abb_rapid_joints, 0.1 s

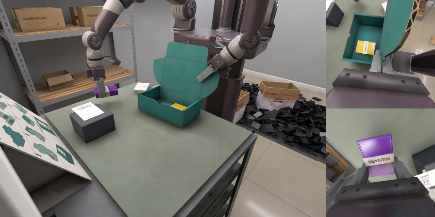R joints 10 55 29 52 0 43 16, 562 -280 84, 1 0 -100, 45 90 0, 67. L joints 11 19 41 127 103 43 -28, 310 85 167, 19 -63 -75, -98 -4 -20, 7. Torso joints 845. Base. Camera 966 422 449, -66 -55 -51, -64 77 1
T_ROB_R: MoveAbsJ [10.3,55.4,28.6,52.2,-0.1,42.7,16.3], vmax, fine, tool0;
T_ROB_R: g_MoveTo 67.2;
T_ROB_L: MoveAbsJ [10.5,19.1,40.6,127.0,103.4,42.5,-28.2], vmax, fine, tool0;
T_ROB_L: g_MoveTo 6.7;
Set_torso [845.5];
Set_base [0.0,0.0,0.0];

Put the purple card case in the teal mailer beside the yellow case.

T_ROB_R: MoveAbsJ [5.4,44.9,33.5,61.5,0.4,39.9,13.7], vmax, fine, tool0;
T_ROB_R: g_MoveTo 61.4;
T_ROB_L: MoveAbsJ [10.5,19.0,40.7,127.0,103.5,42.5,-28.3], vmax, fine, tool0;
T_ROB_L: g_MoveTo 0.2;
Set_base [0.0,0.1,0.0];
